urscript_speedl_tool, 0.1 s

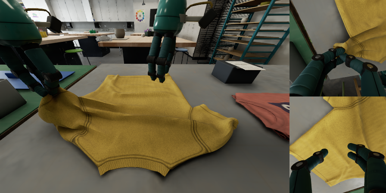R 50 99 261, -4 100 1, -49 -1 -87, 45, tips 0 -32 146, 12 31 147, -12 31 147. L -215 108 184, -4 100 1, 93 5 -35, 0, tips 0 13 142, 12 7 143, -12 9 142. Base. Head 0 35. Camera 199, 0 57 82, 100 0 0

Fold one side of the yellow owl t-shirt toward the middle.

speedl(in_tool([-0.126, -0.043, 0.001, 0.01, -0.03, 0.53]), a=5) # right
rq_move(163) # right
set_thumb([0.000, 0.000, 0.000]) # right
set_index([0.000, 0.000, 0.000]) # right
set_middle([0.000, 0.000, 0.000]) # right
speedl(in_tool([0.002, 0.033, -0.026, 0.08, 0.05, -0.21]), a=5) # left
rq_move(255) # left
set_thumb([0.000, 0.000, 0.000]) # left
set_index([0.000, 0.000, 0.000]) # left
set_middle([0.000, 0.000, 0.000]) # left
set_base([0.000, 0.000, 0.00])
set_head([0.00, 0.00])
